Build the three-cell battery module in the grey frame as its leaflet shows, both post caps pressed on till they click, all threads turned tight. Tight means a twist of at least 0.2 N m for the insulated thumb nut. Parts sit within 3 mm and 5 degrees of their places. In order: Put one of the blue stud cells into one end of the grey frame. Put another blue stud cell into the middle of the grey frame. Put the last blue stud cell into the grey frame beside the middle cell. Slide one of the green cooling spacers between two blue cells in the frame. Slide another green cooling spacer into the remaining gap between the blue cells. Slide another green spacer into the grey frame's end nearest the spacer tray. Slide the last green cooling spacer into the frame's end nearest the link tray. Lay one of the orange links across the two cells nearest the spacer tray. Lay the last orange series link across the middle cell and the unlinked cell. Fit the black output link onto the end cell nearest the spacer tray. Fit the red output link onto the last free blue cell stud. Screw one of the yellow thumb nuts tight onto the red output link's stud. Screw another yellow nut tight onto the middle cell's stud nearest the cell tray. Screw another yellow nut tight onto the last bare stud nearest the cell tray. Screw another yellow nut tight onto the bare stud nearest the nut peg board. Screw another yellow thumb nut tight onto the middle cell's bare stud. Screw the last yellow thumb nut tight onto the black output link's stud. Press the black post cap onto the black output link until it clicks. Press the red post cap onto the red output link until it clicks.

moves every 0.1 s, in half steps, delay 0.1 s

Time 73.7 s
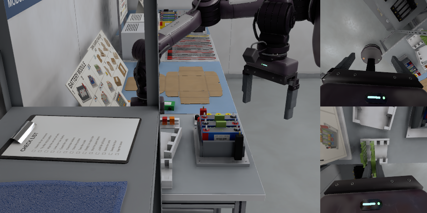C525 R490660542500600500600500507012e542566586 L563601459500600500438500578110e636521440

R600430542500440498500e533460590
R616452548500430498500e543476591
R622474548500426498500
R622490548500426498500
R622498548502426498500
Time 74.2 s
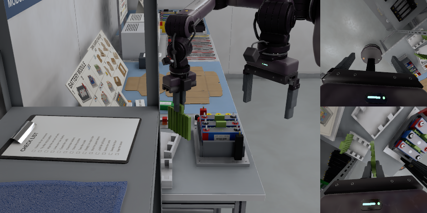C525 R519646555499600500577501563012e554558614 L563601459500600500438500578110e636521440

R620498548502426498500
R618498548500428498500
R612500545500432500500
R595506537500444500500
R572512527500458498500
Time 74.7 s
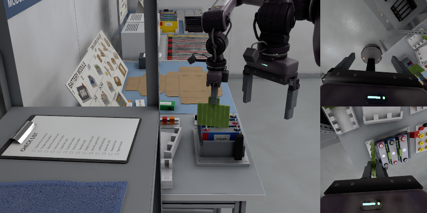C525 R552647569499600500516500599012e576559635 L563601459500600500438500578110e635521440

R543526516500474498500
R520536506500488500500
R508528503500496500500
R504512500
hold
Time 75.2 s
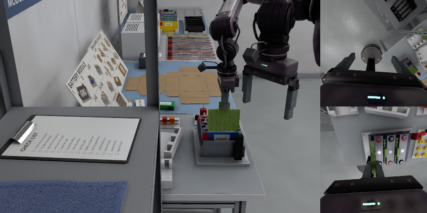C525 R557654571500600500503500600012e579559636 L563602459500600500438500578110e635521441

hold
hold
hold
hold
hold
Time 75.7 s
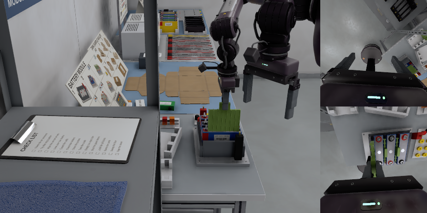C525 R558654571500600500503500600012e579559636 L563601459500600500438500578110e635521441

R500498500
R500500500
hold
R502498498
hold
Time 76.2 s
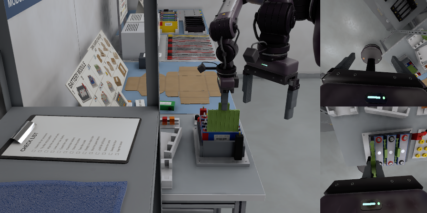C525 R557654571500600500503500600012e579559636 L563601459500600500438500578110e635521441

hold
R502502500
R502506500
R504512500
R504518500
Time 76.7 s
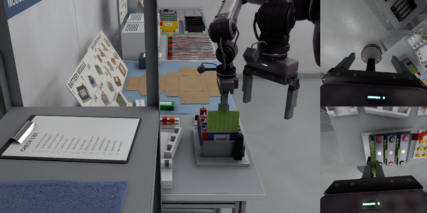C525 R557655571500600500503500600012e578559636 L563601459500600500438500578110e635521441

R504526500
R502532500
R502538500
R504540500
R504536500
